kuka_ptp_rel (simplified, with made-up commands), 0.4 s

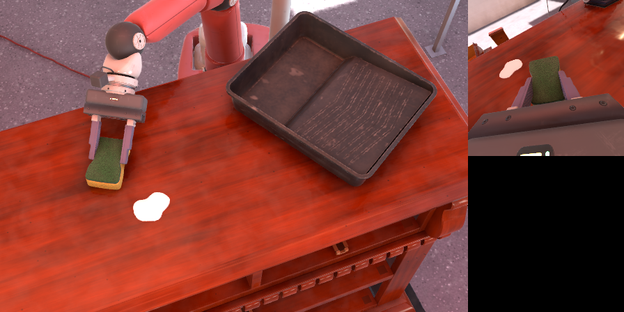R joints -8 2 -42 73 30 50 148, 565 -231 1025, 87 -14 -47, -16 -99 0, 49. Torso joints 189. Camera 1280 -29 2186, -52 3 -85, 2 100 2

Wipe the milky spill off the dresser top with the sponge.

PTP_REL {A1 0.11, A2 0.17, A3 -0.06, A4 -0.49, A5 0.09, A6 0.38, A7 0.10}
GRIP(46.6)
